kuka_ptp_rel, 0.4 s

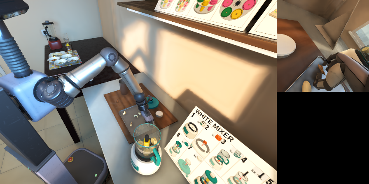R joints 117 19 -29 97 136 28 -48, 340 -487 13, 0 0 -100, -53 -85 0, 15, tips 14 20 90, 14 59 92, 5 36 62, -8 34 55. Torso joints 754. Base. Camera -191 -677 726, 70 35 -62, 44 -90 -1

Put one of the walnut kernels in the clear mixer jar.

PTP_REL {A1 -0.25, A2 0.10, A3 0.09, A4 -0.22, A5 -0.26, A6 -0.07, A7 0.04}
GRIP(14.2)
SET_thumb({thumb_x -0.5, thumb_y 2.7, thumb_z -0.6})
SET_index({index_x -0.2, index_y -1.4, index_z -0.5})
